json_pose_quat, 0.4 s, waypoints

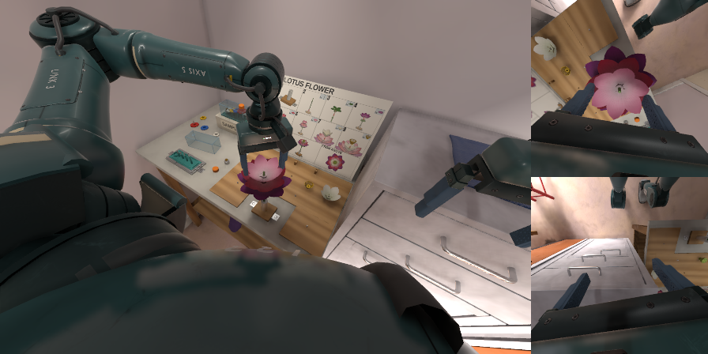R 356 -139 302, 0 0 -100, -20 98 0, 110. L 354 220 213, 0 1 -100, -75 67 1, 84. Base. Head 34 49. Camera 94 43 536, 55 36 -76, 55 -83 0
{"right": {"position": [0.356, -0.139, 0.302], "rotation": [0.002, -0.101, 0.995, 0.001], "gripper": 0.110}, "left": {"position": [0.354, 0.220, 0.213], "rotation": [0.000, -0.409, 0.912, 0.005], "gripper": 0.084}, "base": [0.000, 0.000, 0.000], "head": [0.587, 0.857]}

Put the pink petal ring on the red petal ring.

{"right": {"position": [0.356, -0.138, 0.301], "rotation": [0.000, -0.098, 0.995, -0.001]}, "left": {"position": [0.354, 0.219, 0.199], "rotation": [-0.001, -0.408, 0.913, 0.004], "gripper": 0.074}}
